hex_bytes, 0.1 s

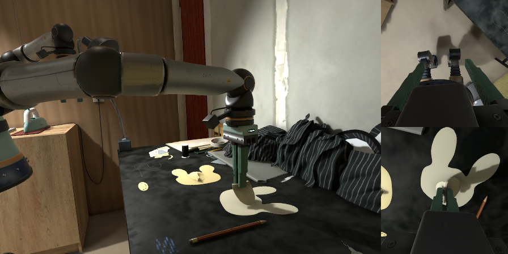R 107 220 536, -1 100 0, 43 0 -90, 6. L -436 12 867, 0 100 0, 90 0 -44, 80. Camera 266, -1 16 99, 100 5 0

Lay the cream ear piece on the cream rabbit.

8017FE8527F5804808E8A800800800800800800000
